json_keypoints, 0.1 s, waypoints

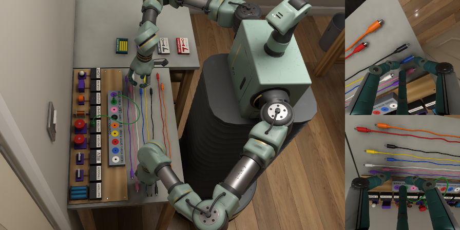R 437 -140 129, 8 6 -99, 40 91 9, 29, tips 0 -37 146, 13 7 146, -13 8 146. L 423 262 41, 0 4 -100, 2 100 4, 30, tips 0 38 147, 13 -8 147, -14 -8 147. Base. Camera 534 718 1297, -16 -51 -85, -99 10 12
{"right": {"points": [426.9, -148.1, 247.9, 426.9, -162.6, 126.3, 446.6, -118.1, 130.8], "thumb": [0.0, -37.5, 146.4], "index": [12.6, 7.1, 146.3], "middle": [-13.2, 8.0, 146.5]}, "left": {"points": [423.5, 257.0, 160.6, 423.6, 286.7, 41.7, 422.7, 236.8, 39.8], "thumb": [0.0, 37.5, 146.5], "index": [13.2, -7.7, 146.6], "middle": [-13.8, -8.1, 146.9]}, "base": [0.0, 0.0, 0.000]}

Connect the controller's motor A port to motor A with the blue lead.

{"right": {"points": [394.8, -151.3, 212.6, 394.2, -175.8, 92.6, 402.8, -127.6, 92.7], "thumb": [0.0, -37.7, 146.4], "index": [12.9, 7.3, 146.4], "middle": [-14.1, 8.1, 147.1]}, "left": {"points": [423.8, 257.1, 160.5, 424.1, 286.6, 41.5, 422.9, 236.6, 39.6], "thumb": [0.0, 38.3, 146.4], "index": [13.2, -7.5, 146.6], "middle": [-14.4, -8.7, 147.2]}, "base": [-0.3, -0.1, 0.000]}
